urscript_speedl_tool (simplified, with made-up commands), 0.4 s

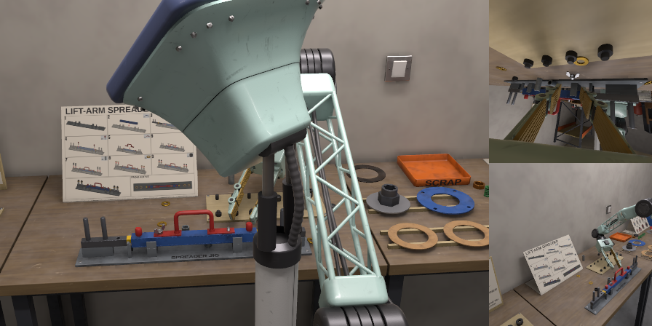R -5 816 1418, -35 46 -82, 92 1 -39, 52. Base. Camera 869, 0 42 91, 100 0 0

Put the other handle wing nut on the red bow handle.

speedl(in_tool([0.001, 0.000, 0.000, 0.00, -0.02, -0.01]), a=5)
rq_move(180)
set_base([0.000, 0.000, 0.000])
